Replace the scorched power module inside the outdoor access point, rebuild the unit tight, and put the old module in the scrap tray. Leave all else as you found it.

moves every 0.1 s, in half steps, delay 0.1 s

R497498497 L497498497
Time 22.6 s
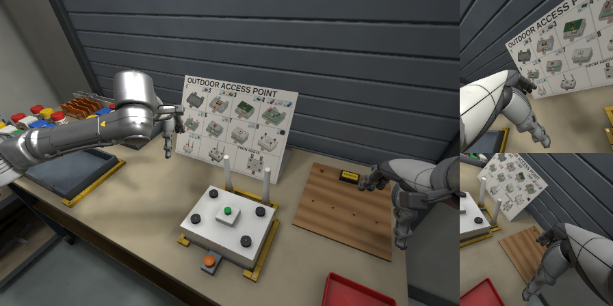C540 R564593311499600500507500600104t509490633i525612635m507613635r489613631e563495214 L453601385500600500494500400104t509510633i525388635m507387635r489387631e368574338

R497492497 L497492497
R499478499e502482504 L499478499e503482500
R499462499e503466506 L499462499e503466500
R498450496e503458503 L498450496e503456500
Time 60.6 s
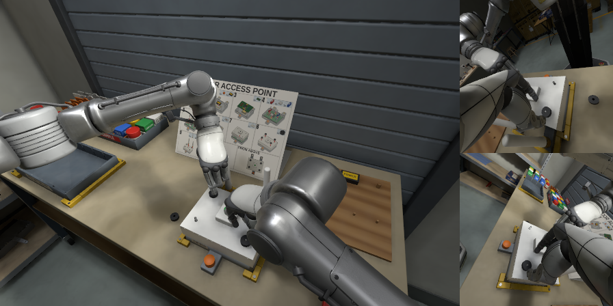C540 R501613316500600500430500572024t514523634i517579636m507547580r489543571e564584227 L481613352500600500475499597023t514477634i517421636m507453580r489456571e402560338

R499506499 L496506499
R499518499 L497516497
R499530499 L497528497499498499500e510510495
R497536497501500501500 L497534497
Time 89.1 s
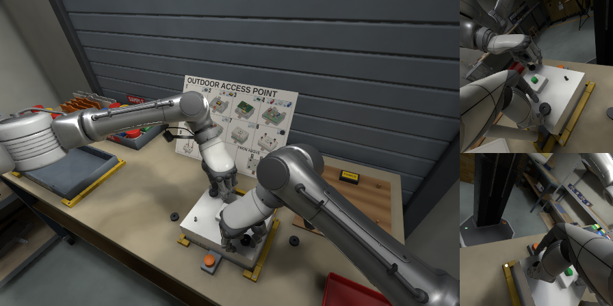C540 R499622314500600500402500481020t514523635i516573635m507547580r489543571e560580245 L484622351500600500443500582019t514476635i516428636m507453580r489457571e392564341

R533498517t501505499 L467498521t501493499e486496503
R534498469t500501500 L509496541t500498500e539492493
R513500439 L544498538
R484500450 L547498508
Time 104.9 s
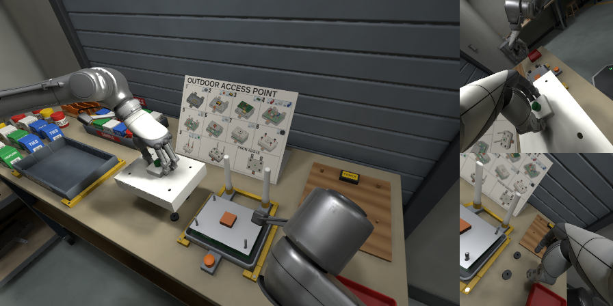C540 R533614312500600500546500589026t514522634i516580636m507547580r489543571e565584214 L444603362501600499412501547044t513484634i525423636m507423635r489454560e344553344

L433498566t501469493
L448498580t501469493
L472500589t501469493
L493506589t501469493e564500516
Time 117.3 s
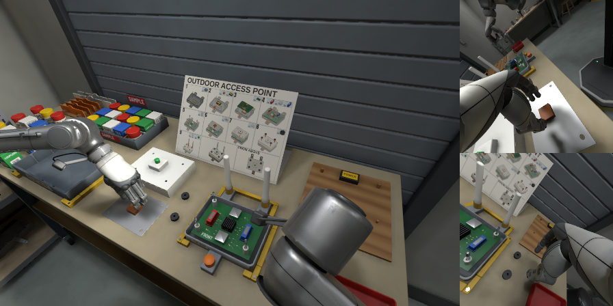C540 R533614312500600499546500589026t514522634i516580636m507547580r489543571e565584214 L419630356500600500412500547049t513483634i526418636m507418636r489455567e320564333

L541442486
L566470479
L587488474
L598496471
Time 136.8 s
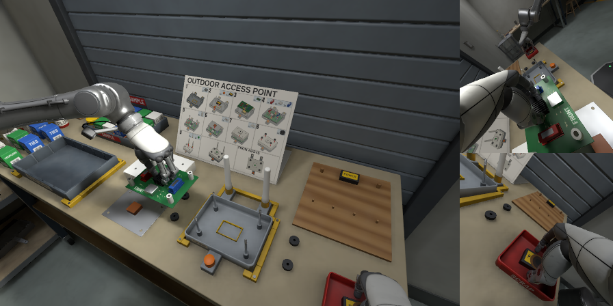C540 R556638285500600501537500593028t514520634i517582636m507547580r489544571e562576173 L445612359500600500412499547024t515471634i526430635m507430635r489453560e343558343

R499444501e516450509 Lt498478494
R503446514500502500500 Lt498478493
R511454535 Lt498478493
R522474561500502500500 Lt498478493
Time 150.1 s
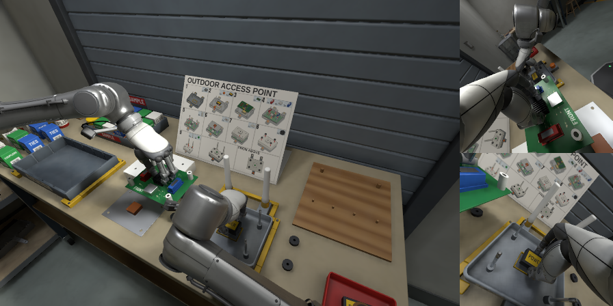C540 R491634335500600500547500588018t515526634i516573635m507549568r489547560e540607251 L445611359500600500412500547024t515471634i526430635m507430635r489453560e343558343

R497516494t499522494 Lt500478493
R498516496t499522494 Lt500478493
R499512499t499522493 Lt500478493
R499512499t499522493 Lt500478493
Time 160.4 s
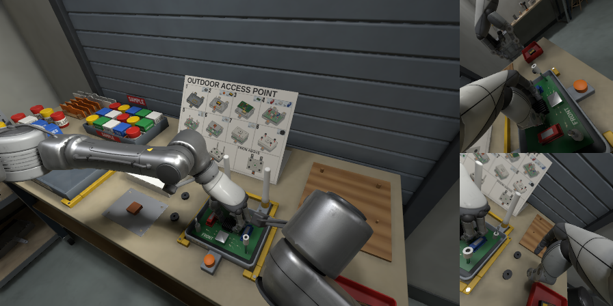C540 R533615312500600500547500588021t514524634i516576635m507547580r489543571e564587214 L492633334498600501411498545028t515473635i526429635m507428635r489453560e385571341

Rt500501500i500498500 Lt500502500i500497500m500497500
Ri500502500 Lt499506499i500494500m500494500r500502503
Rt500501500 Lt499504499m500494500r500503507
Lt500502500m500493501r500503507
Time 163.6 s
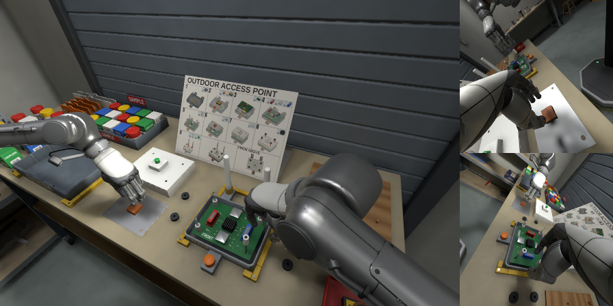C540 R510611315500600500429500570019t515526634i517576635m506547580r489543571e569572220 L418629356500600500412500547039t514477634i526422635m506422635r489457571e320562334

R472498501500464500500
R470500500500464500500
R473500502500466500500
R476500502499470501500
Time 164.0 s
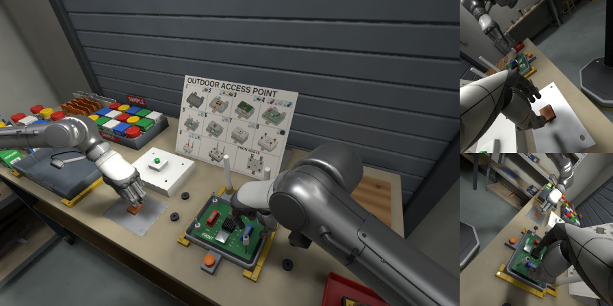C540 R504611315500600501412500548019t515526634i517576635m506547580r489543571e568572228 L418630356500600500412500547039t514477634i526422635m506422635r489457571e320563334

R483500501499476501500
R490498499500488500500
hold
hold
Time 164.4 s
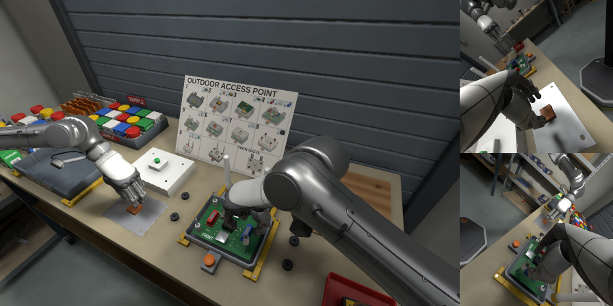C540 R501611316500600500406500535019t515526634i517576635m506547580r489543571e566573233 L419630356500600500412500547039t514477634i526422635m506422635r489457571e320563334

R500498497500500500500
L499500499
hold
hold
hold
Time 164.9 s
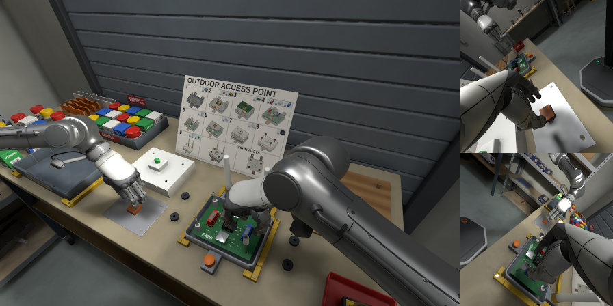C540 R501611316500600500406500535019t515526634i517576635m506547580r489543571e566573233 L418631356500600500412500547039t514477634i526422635m506422635r489457571e320563334

hold
hold
hold
R500500497
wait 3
R499506499t500502500i499498500
R499516499i500498500
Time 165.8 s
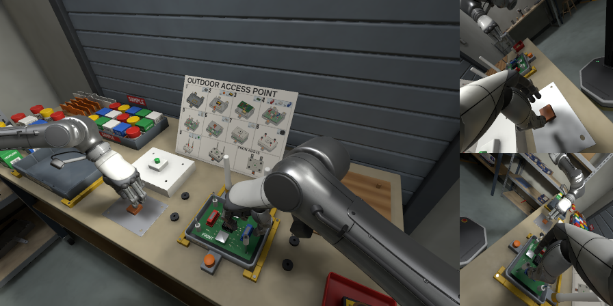C540 R501612316500600500406500535019t515526634i517576635m506547580r489543571e566573233 L418631356500600500412500547039t514477634i526422635m506422635r489457571e320563334

R500528497t501509498i501492498m500500498r500500498
R500532497t500501500i500499500m500501500r500500501
R500528497t500504500i500497500r500500499
R498520496t500509498i501491498m500500498r500501498
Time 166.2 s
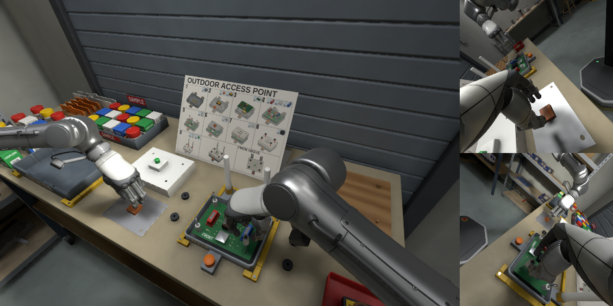C540 R501618316500600500406500535013t515531633i517572635m506547579r489543571e566576232 L418631356500600500412500547039t514477634i526422635m506422635r489457571e320563334

R498510496t499498501i499502501m500500501r500500501
R499502499t499495501i499504501r500500501
hold
hold
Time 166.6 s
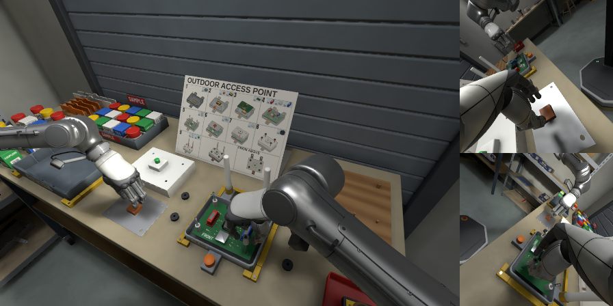C540 R501620316500600500406500535014t515530634i517573635m506547580r489544571e565578232 L418631356500600500412500547039t514477634i526422635m506422635r489457571e320563334

Rt501502500i500498500
Rt501506500i500495500
hold
Rt501504500i500495500
Rt500504500i500495500
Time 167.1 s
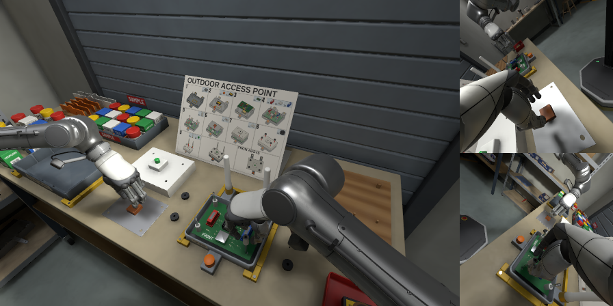C540 R501620316500600500406500535009t516533634i517569636m506547580r489544571e565578232 L418631356500600500412500547039t514477634i526422635m506422635r489457571e320563334

Ri500495500
Rt500504500i500495500
Rt501504500i501495500
Rt501504500i501495500
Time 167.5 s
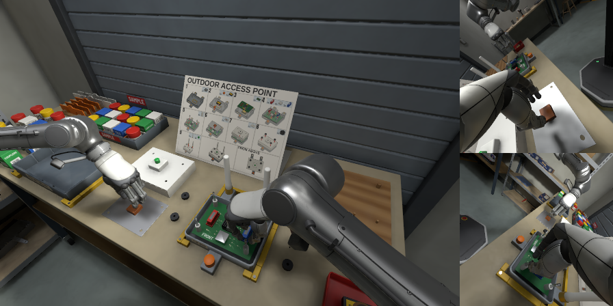C540 R501620316500600500406500535002t516537634i517564636m506547580r489544571e565578232 L418631356500600500412500547039t514477634i526422635m506422635r489457571e320563334

Rt501504500i501494500
Rt500504500i500495500
Rt500504500i500496499
Rt501504500i500498499
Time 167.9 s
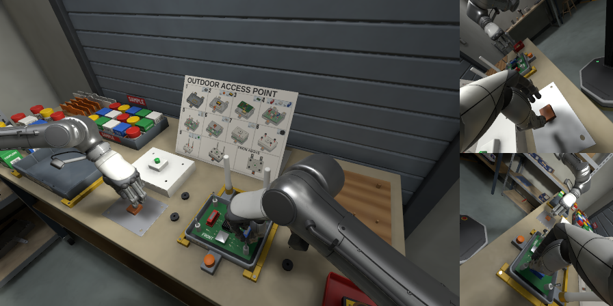C540 R501620316500600500406500535000t517542634i518558636m506547580r489544571e565578232 L418631356500600500412500547039t514477634i526422635m506422635r489457571e320563334

R500504497t500502499i501495499
R500510497t500506497i501491497m500500497r500500498
R499516499t500505498r500500497
R500524497t500505498m500500496r500500497
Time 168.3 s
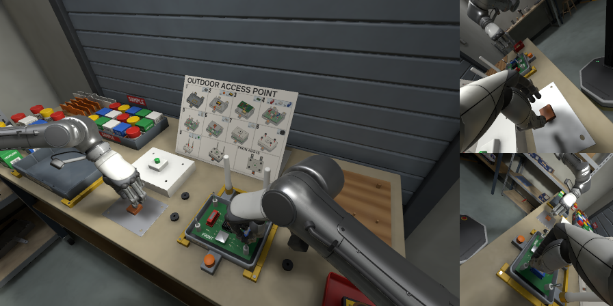C540 R501621316500600500406500535000t518544634i518555635m506547580r489544571e565578232 L418630356500600500412500547039t514477634i526422635m506422635r489457571e320563334

R503536497t500505498i501495498m500500497r500500497
R503550500t500506498i501494498m500500497r500501498
R503542506t500507498i501494498r500501498
R502530504t501508498i501494498m500500497r500501498
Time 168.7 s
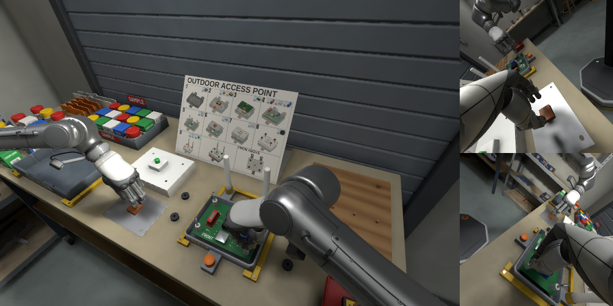C540 R501627315500600500406500535000t517543634i519553634m506547575r489544567e564581231 L418631356500600500412500547039t514477634i526422635m506422635r489457571e321563334

R502522504t501509497i501493497r500501497
R504524504t501512496i501493497m500500497
Rt501514495i501493497m500501497r500501498
R507524504t502517494i501493497r500501498
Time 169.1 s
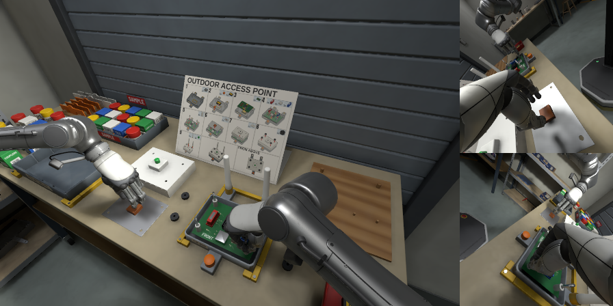C540 R500629315499600501406499535000t517539635i519549633m506547572r489545564e563583231 L418630355500600500412500547039t514477634i526422635m506422635r489457571e321563334

Rt502518494m500501498r500501498
Rt502518494i501493497m500500498
Rt502518494r500500499
Rt502518494
Rt502518494r500500499
Rt502518494
Rt502518494
Rt502518494
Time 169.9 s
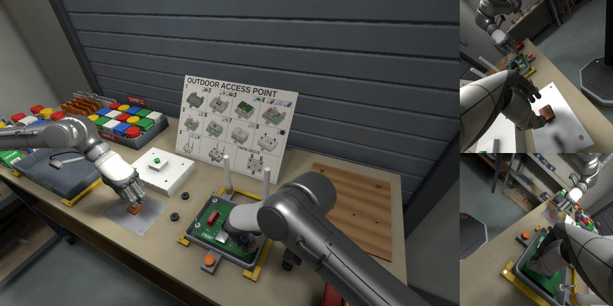C540 R500629315500600500406499535000t516538635i519548633m506548568r489546560e563583231 L418630355500600500412500547039t514477634i526422635m506422635r489457571e321563334

R509522503t502518494
R509514503t501510496i500502500m500500502r500499502
R509504503t499496499i498517503m500499507r500499506
R507498504t498486499i497527502m500499510r500496508
R504494504t498485500i497529502m500500507r500497508
R501492501i497524500m500500502r500499506
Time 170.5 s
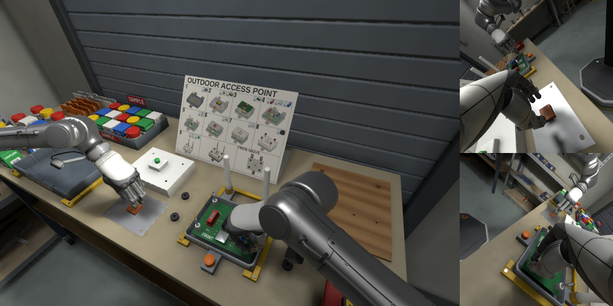C540 R501629315500600500406500535002t516535634i518560634m507547575r489544566e564582231 L418631356500600500412500547039t514477634i526422635m506422635r489457571e321563334

R497486497i499507500m500500502
R497480494i500499500r500501501
R498472496
R499458499m500500502
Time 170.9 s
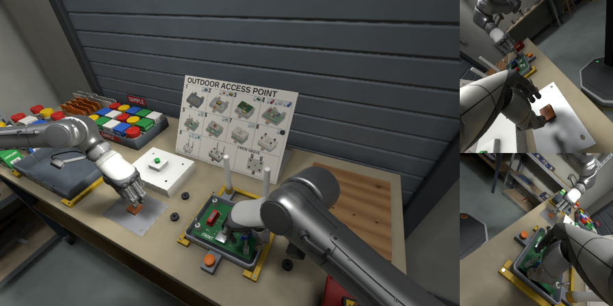C540 R501627316500600500406500535024t514524634i516580635m507547579r489543572e564581231 L418630356500600500412500547039t514477634i526422635m506422635r489457571e320563334

R504450501m500500501
R520458505500494500500
R539472509500486500500
R563480518500478500500
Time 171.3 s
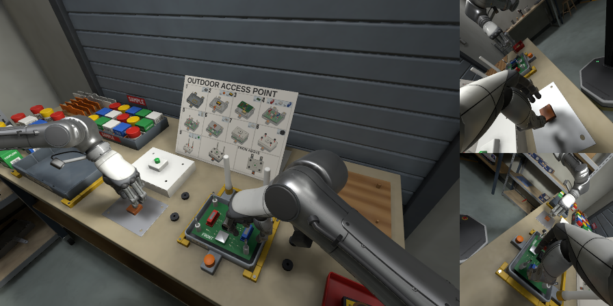C540 R503618316500600500406500533023t514524634i516578635m507547580r489544571e566576232 L418630356500600500412500547039t514477634i526422635m506422635r489457571e320563334

R583486522499472499500
R591498525499468499500
R593508526500468500500
R579524521500468500500
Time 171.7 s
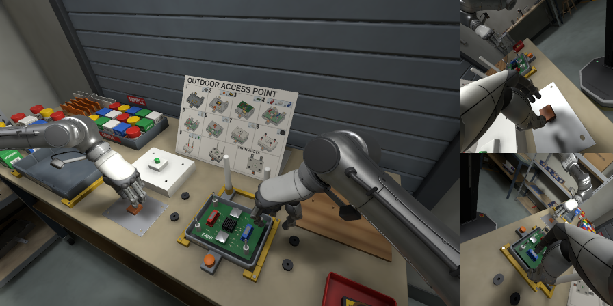C540 R520615321500600500401500514023t514524634i516578635m507547580r489544571e566572236 L418630356500600500412500547039t514477634i526422635m506422635r489457571e320563334

R557540515500470497500
R531556507500472497500
R511568502500474497500
R501556499500480497500
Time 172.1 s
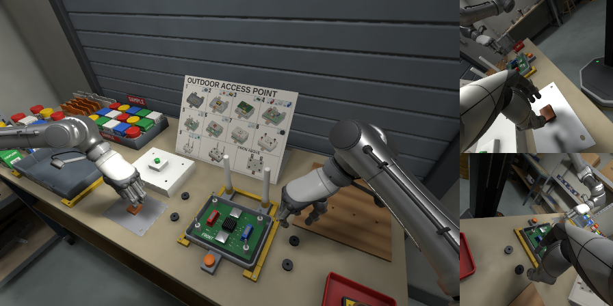C540 R533623325499600500400499491023t514524634i516578635m507547580r489544571e562574244 L419630356500600500412500547039t514477634i526422635m506422635r489457571e320563334

R497534497500488497500
R497516497
hold
hold
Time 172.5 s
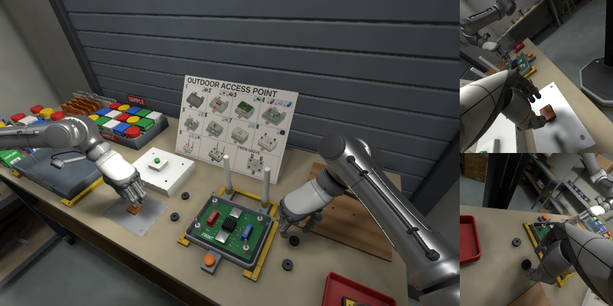C540 R533632325499600500402499481023t514524634i516578635m507547580r489544571e560578247 L418631356500600500412500547039t514477634i526422635m506422635r489457571e320563334

hold
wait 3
L499508499t500503500i500496500m500497500
L499520499500502500500
L499532499
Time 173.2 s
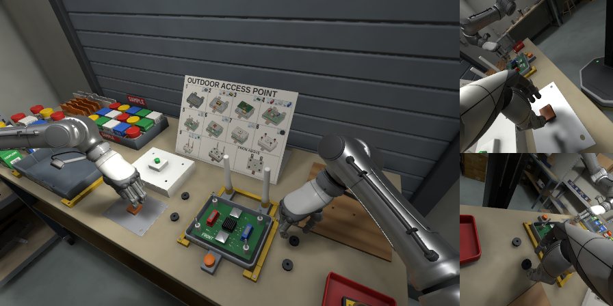C540 R533632325500600500402500481023t514524634i516578635m507547580r489544571e560578247 L418631356500600500412500547040t514478634i526421635m506421635r489457571e320563333

L499538499
L499534499501502499500
L500524497
L498512496
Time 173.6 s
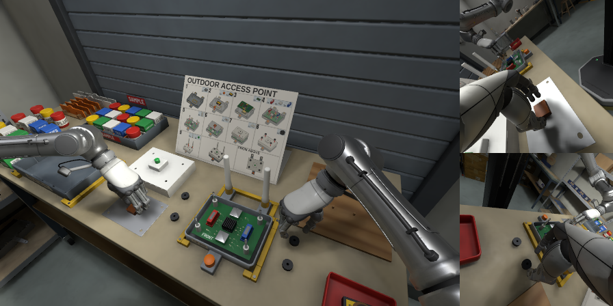C540 R533632325500600500402500481023t514524634i516578635m507547580r489544571e560578247 L418639356500600500412500548045t514480634i526418635m506419635r489457571e322568333

hold
L499500499
hold
Lt501497500i500502500m500502500
Lt501494500i500505500m500505500
